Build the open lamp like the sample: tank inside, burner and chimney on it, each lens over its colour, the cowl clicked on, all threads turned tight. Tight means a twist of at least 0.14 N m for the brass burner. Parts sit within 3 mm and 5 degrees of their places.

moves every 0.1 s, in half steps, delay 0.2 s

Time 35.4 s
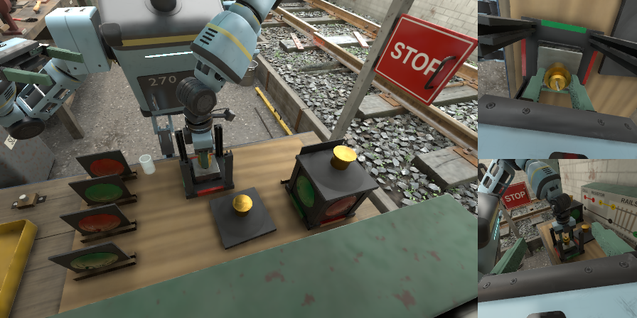C547 R406560368599516496497495400110e322618394 L477626360501600499524499403041e517520402

L503500499500600500500
L503498497498602499500
L503500499499606497500
L503498499499604497500
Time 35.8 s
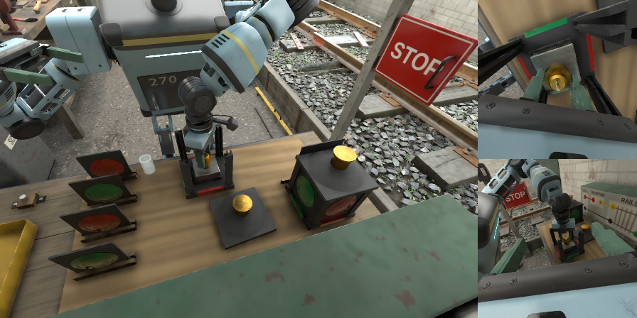C547 R406560368599516496497495400110e322618394 L477626360501600499476499403040e529530399

L503498499501606498500
L501498498500604500500
L501498498498604499500
L501498498498604499500
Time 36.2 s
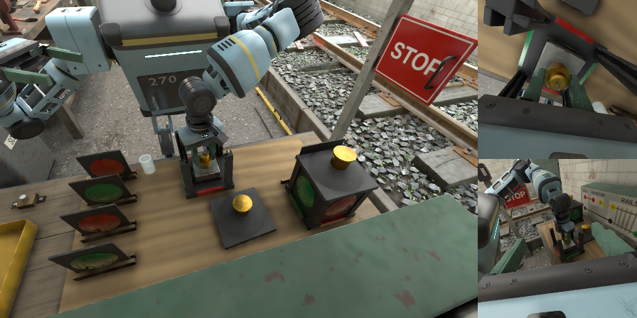C547 R406560368599516496497495400110e322618394 L477626360501600499409500457040e534536398

L501498498498606499500e511514500
L501498498498606499500
L501498498498604499500
L499498497498604499500
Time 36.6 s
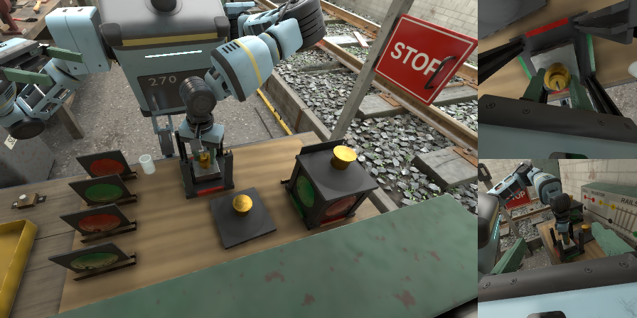C547 R406560368599516496497495400110e322618394 L477626360501600499403501524040e538541398

L499500497498604499500e505514498
L499498497498604499500
L501498498498604499500
L501498498499604497500
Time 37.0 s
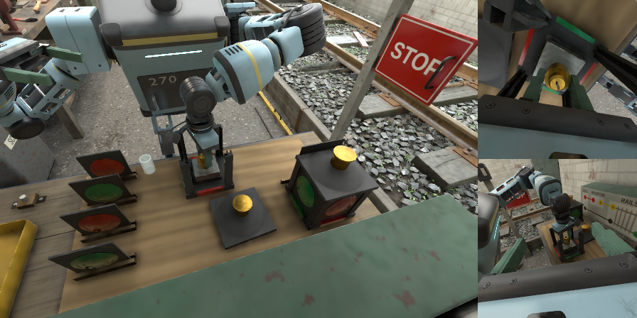C547 R406560368599516496497495400110e322618394 L477626360501600499457501590040e540545397

L501500498501604498500e501508498
L501500498501606498500
L500500500498606499500
L500498500498606499500
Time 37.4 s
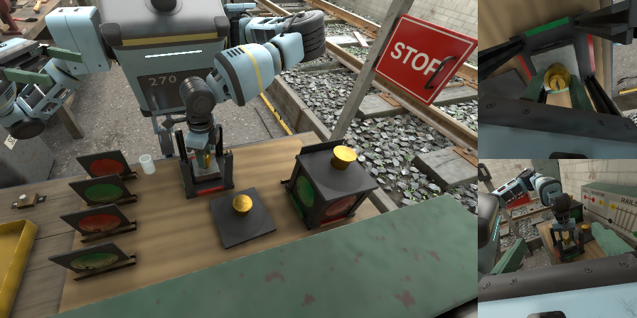C547 R406560368599516496497495400110e322618394 L477626360501600499532501595040e541549397

L500498500501604498500e503510499
L500500500501604498500
L500500500501604498500
L500498500501604498500e504508499
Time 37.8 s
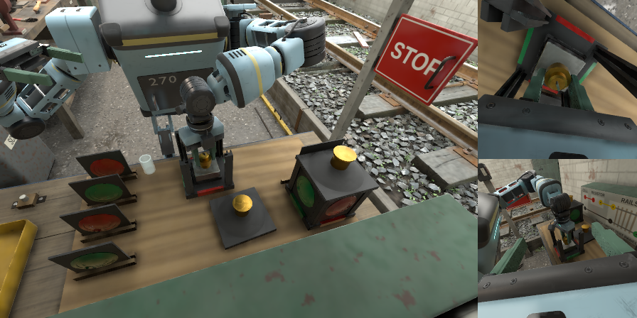C547 R406560368599516496497495400110e322618394 L477626360501600498590500544040e542552397

L502498501501604498500
L502500501501598498500
L502500501501562498500
hold
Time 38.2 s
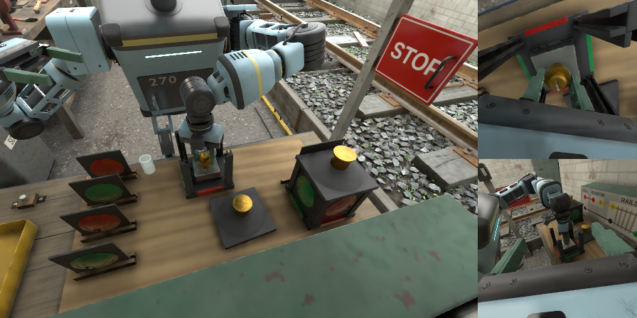C547 R406560368599516496497495400110e322618394 L477626359501600498595499469040e543554396

L502498501500504500500
Le499488502
hold
hold
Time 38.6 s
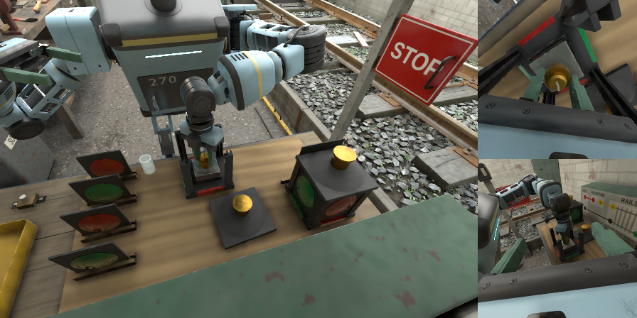C547 R406560368599516496497495400110e322618394 L477626360500600498588499452040e543556396

L502500501501542498500
L502500501501578498500
L502498501499558497500
L502498501499522497500
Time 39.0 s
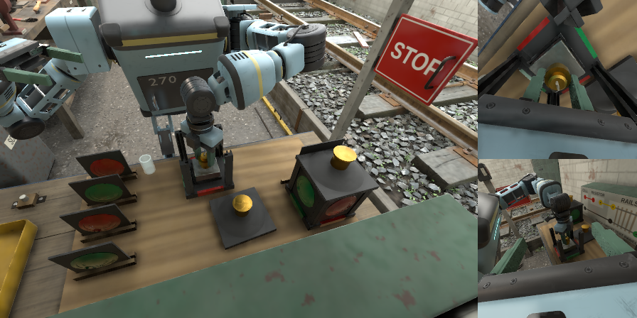C547 R406560368599516496497495400110e322618394 L477626360500600499576499435040e543555396

hold
hold
L503498499501500498518
L503498499501494498500
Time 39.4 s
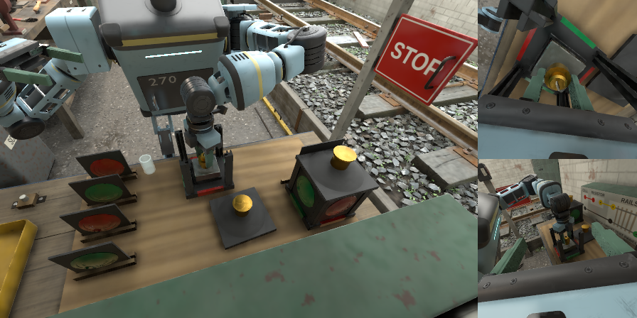C547 R406560368599516496497495400110e322618394 L477626360500600498563499422040e544556396

L502500501501456498500
L499500502500414500500e497486501
L500500500500394500500
L500500500500392500500
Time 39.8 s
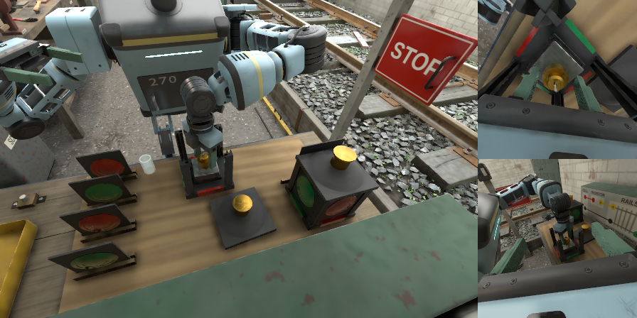C547 R406560368599516496497495400110e322618394 L477626360501600499578499438058e543556396

L500502500499390502500
L500500500499388502500e498488499
L500500500499388502500
L500500500499390502500e493480502
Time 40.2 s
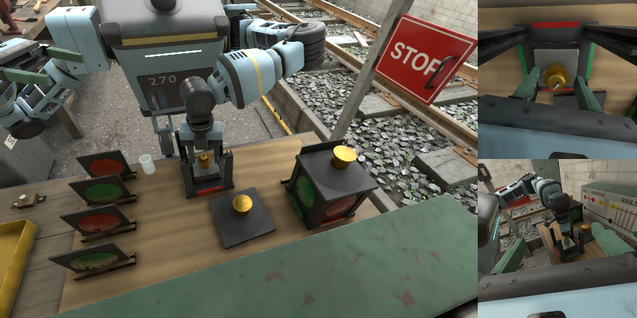C547 R406560368599516496497495400110e323618395 L477626360501600498599499514058e543554396

L499500502501390503500
L499500502501390503500
L498498499500390500500
L500500500500390500500
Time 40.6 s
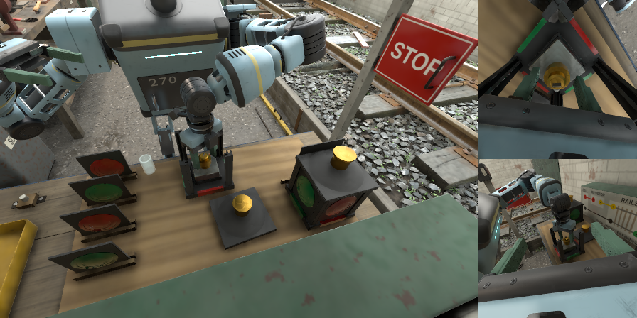C547 R406560368599516496497495400110e322618394 L477626360501600499557501582058e542550397

L500500500499390502500e495482502
L500500500499390502500
L500500500499390502500
L500502500500390500500e489482500
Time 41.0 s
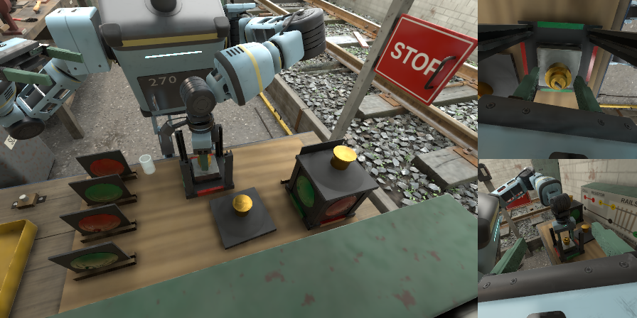C547 R406560368599516496497495400110e322618394 L477626360501600498478502598058e541548397

L500500500500390500500
L498500499499390502500
L500500500499390502500e489480502
L500500500499392502500
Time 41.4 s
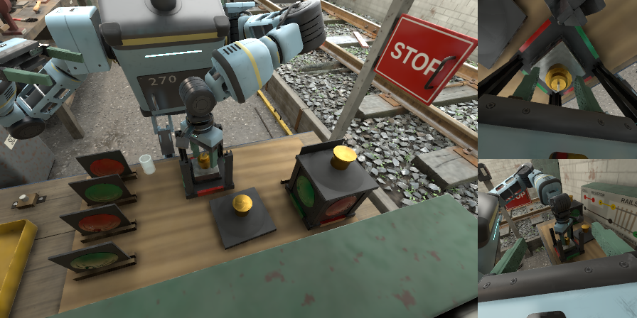C547 R406560368599516496497495400110e322618394 L477626360501600499414502550058e539544397

L499500502499390502500e486476504
L499500502502390501500
L500500500502390501500
L500500500500392500500e480472504
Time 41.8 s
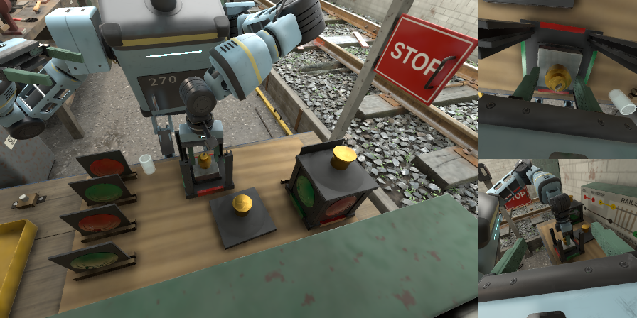C547 R406560368599516496497495400110e322618394 L477626360501600498404500470058e536539398

L500500500499390502500
L497500501499390502500
L500500500500390500500
L500500500500398500460
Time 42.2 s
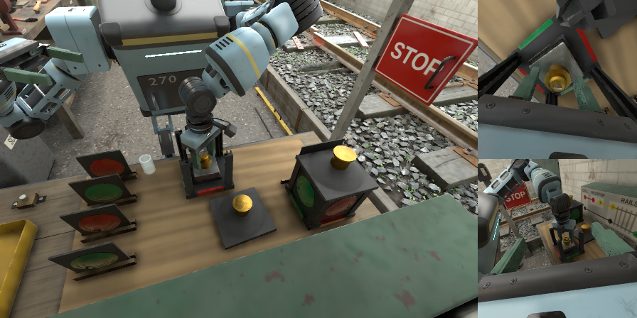C547 R406560368599516496497495400110e322618394 L477626360500600498456499410058e532534399

L500500500500432500460
L500500500500482500460
L500500500500540500490e507508498
L500500500500586500490
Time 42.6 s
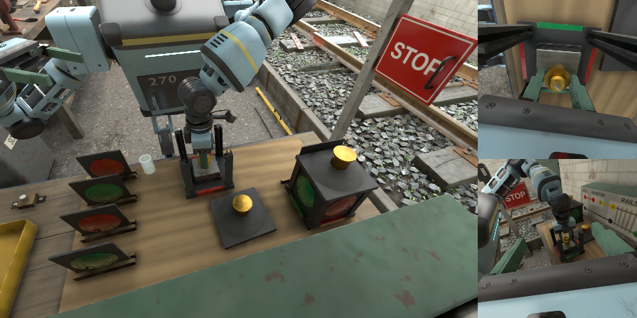C547 R406560368599516496497495400110e322618394 L477626360501600498514498401041e528529399

L500500500500608500490
L500500500501610498500
L500500500501610498500
L502500501501610498500e516522497
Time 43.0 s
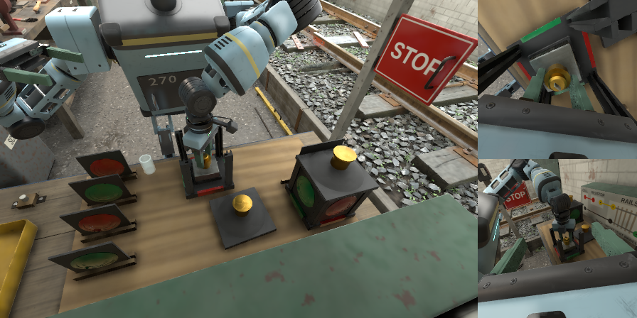C547 R406560368599516496497495400110e322618394 L477626360501600498454499411041e532533399

L502500501500610500500
L503500499501612498500
L503500499499612497500
L501500498499610497500e508518496
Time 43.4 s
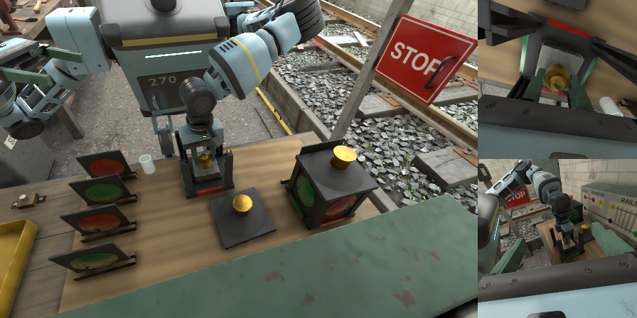C547 R406560368599516496497495400110e322618394 L477626360500600499404500473041e536538398

L502500501501610498500
L502500501501610498500
L502500501499610497500e509516499
L502500501499610497500
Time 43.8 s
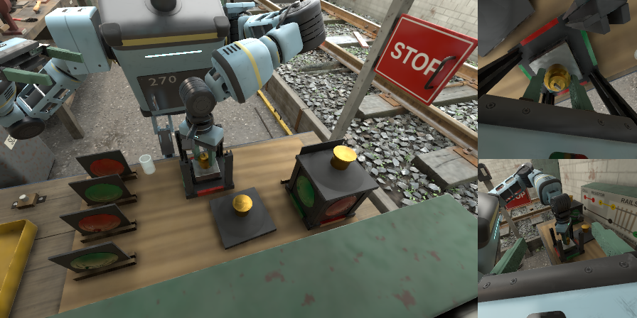C547 R406560368599516496497495400110e322618394 L477626360500600499415501552041e538543397

L503500499499610497500e506510500
L503500499501612498500
L503500499499610497500
L503500499499612497500e506510500
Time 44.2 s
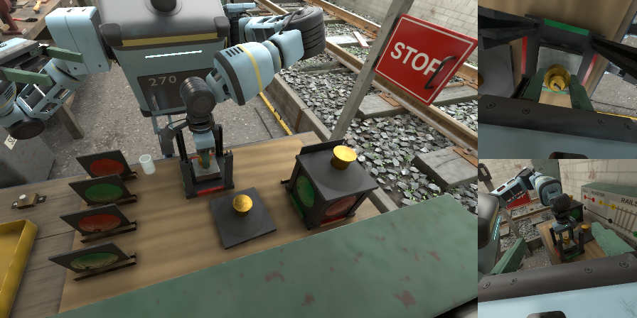C547 R406560368599516496497495400110e322618394 L477626360500600499480501598041e540547397

L501500498499610497500
L501500498499610497500
L501500498500610500500
L501500498500612500500e506510502
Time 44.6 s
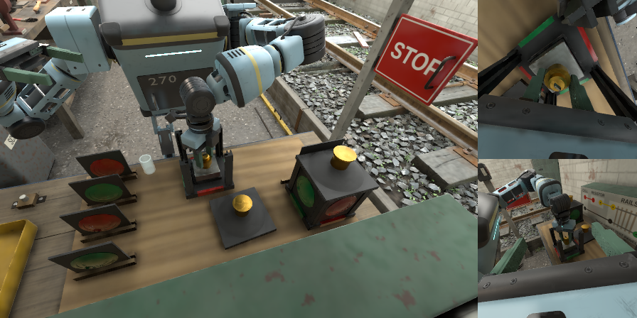C547 R406560368599516496497495400110e322618394 L477626360501600499551501586041e541550397

L501498498498610499500
L501498498499610497500
L501498498501608498500e499510497
L501500498501612498500
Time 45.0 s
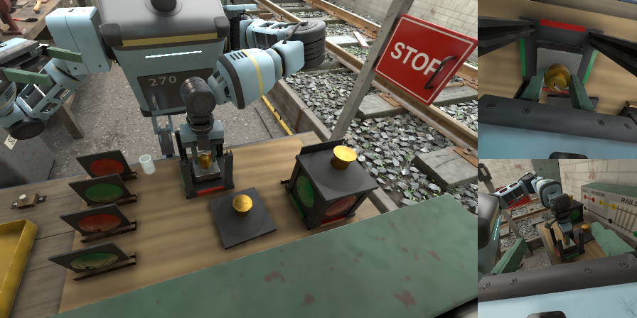C547 R406560368599516496497495400110e322618394 L477626360501600498599500512041e543553397

L500500500498612499500e504504501
L500500500498604499500
L500498500499564497500
L501498498501524498500
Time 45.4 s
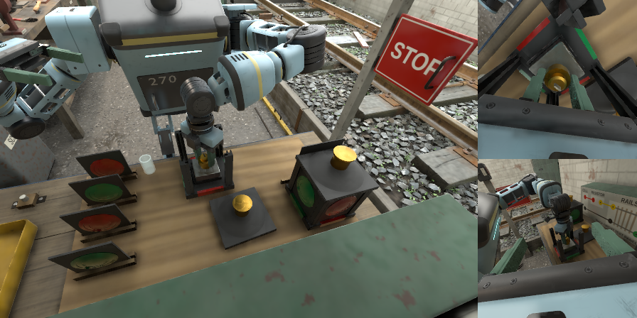C547 R406560368599516496497495400110e322618394 L477627360500600498576499435041e543556396

hold
hold
L502500501498500499518
L502500501498496499500
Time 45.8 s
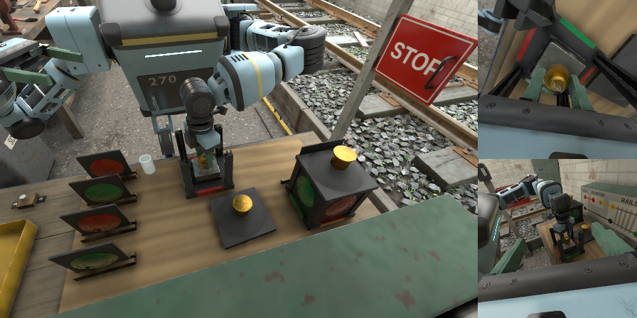C547 R406560368599516496497495400110e322618394 L477627360501600499562499422041e543556396

L500500500500458500500
L500500500500414500500
L500500500499392502500e496484501
L499500502499390502500
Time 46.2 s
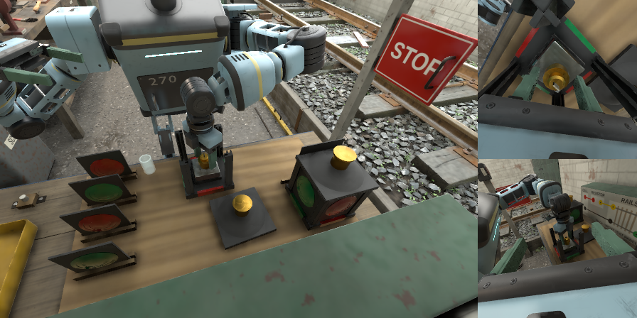C547 R406560368599516496497495400110e322618394 L477626359501600499577498437059e543556396

L499500502499390502500
L500500500501390503500
L500500500501388503500e495486502
L500500500500390500500
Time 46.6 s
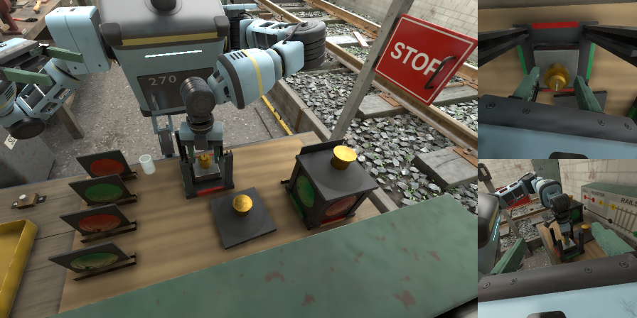C547 R406560368599516496497495400110e322618394 L477626360501600498599499513059e543554396

L498500499500392500500
L498500499499390502500
L500500500499390502500
L500500500499390502500e493480502
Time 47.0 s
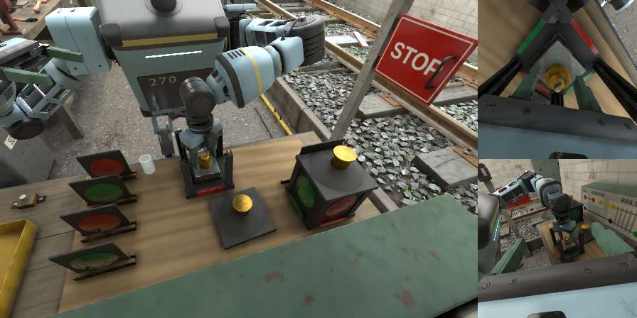C547 R406560368599516496497495400110e322618394 L477627359501600499558501582059e542551396

L500500500499390502500
L500500500500390500500
L499500502502390501500
L500500500499390502500e493484502
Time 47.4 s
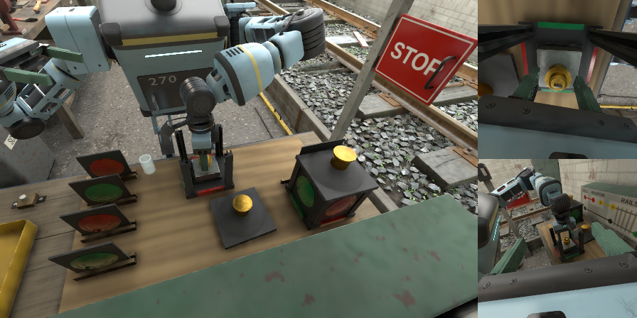C547 R406560368599516496497495400110e322618394 L477626359501600498479502598059e541548397

L500500500499390502500
L500500500499392502500e490478503
L500500500500390500500
L500500500500388500500
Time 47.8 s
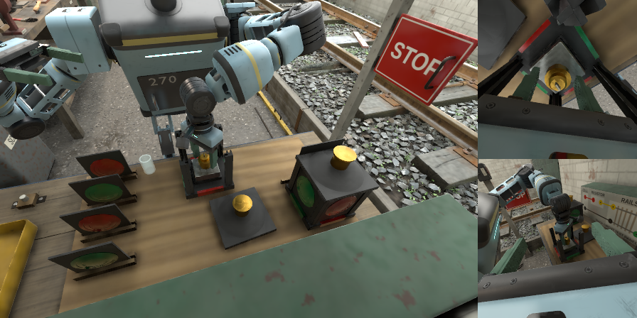C547 R406560368599516496497495400110e322618394 L477627360501600499414501551059e539545397

L499500502499388502500
L500500500499390502500e486476504
L500500500499390502500
L498500499500388500500
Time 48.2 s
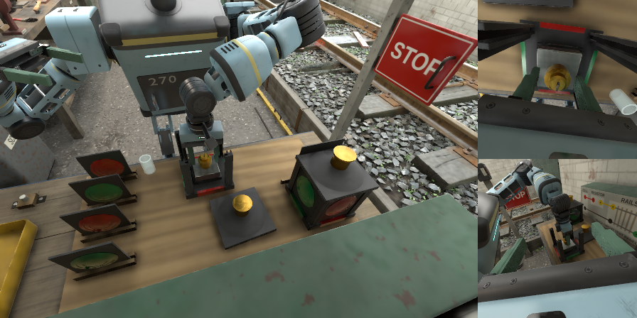C547 R406560368599516496497495400110e322618394 L477627360501600498402501482059e537540398

L499500502502390501500
L500500500499392502500e477472505
L500500500499390502500
L499500502500398500460
